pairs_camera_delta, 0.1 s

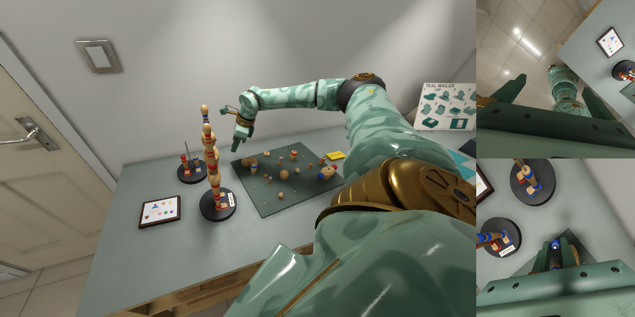R -16 -47 675, -31 69 65, 9 -66 74, 20. L -383 119 123, 0 74 67, 70 -48 53, 110. Base. Head -46 42. Camera 551, 0 -74 -67

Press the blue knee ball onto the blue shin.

R: position x=-57 y=-1 z=-7 rotation rx=+0.0 ry=-6.3 rz=-5.7 grip=-20 | L: position x=+0 y=+0 z=+0 rotation rx=+0.0 ry=+0.0 rz=+0.0
